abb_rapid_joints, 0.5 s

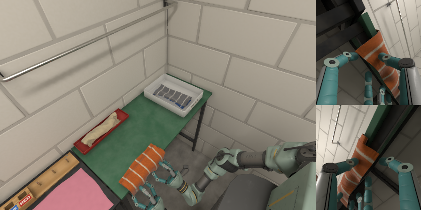R joints 36 11 -110 58 -34 -122 -1, 522 -81 764, 89 5 46, 45 2 -89, 54, tips 0 -34 147, 31 18 147, -31 17 146. L joints 22 8 -76 52 -74 -98 -12, 523 65 756, 89 -4 46, -46 2 89, 54, tips 0 34 147, 30 -17 146, -31 -18 146. Torso joints 348. Base. Camera 260 215 1625, 45 -53 -72, -78 -62 -3
T_ROB_R: MoveAbsJ [35.9,11.4,-109.5,57.8,-33.6,-121.5,-0.6], vmax, fine, tool0;
T_ROB_R: g_MoveTo 54.3;
T_ROB_R: Set_thumb [0.0,-34.4,146.8];
T_ROB_R: Set_index [30.8,17.9,146.6];
T_ROB_R: Set_middle [-30.9,17.4,146.5];
T_ROB_L: MoveAbsJ [22.1,8.3,-76.2,52.2,-74.3,-97.6,-11.5], vmax, fine, tool0;
T_ROB_L: g_MoveTo 53.8;
T_ROB_L: Set_thumb [0.0,34.1,146.7];
T_ROB_L: Set_index [30.3,-17.2,146.5];
T_ROB_L: Set_middle [-30.9,-17.8,146.4];
Set_torso [348.3];
Set_base [0.0,0.0,0.0];

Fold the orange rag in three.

T_ROB_R: MoveAbsJ [37.3,14.1,-109.5,65.2,-32.4,-121.7,-4.8], vmax, fine, tool0;
T_ROB_R: g_MoveTo 37.4;
T_ROB_R: Set_thumb [0.0,-23.8,146.8];
T_ROB_R: Set_index [23.5,13.4,146.5];
T_ROB_R: Set_middle [-23.6,13.7,146.4];
T_ROB_L: MoveAbsJ [21.6,11.7,-76.4,60.8,-72.3,-95.1,-18.3], vmax, fine, tool0;
T_ROB_L: g_MoveTo 37.8;
T_ROB_L: Set_thumb [0.0,24.6,146.7];
T_ROB_L: Set_index [23.1,-13.5,146.4];
T_ROB_L: Set_middle [-23.7,-14.1,146.4];
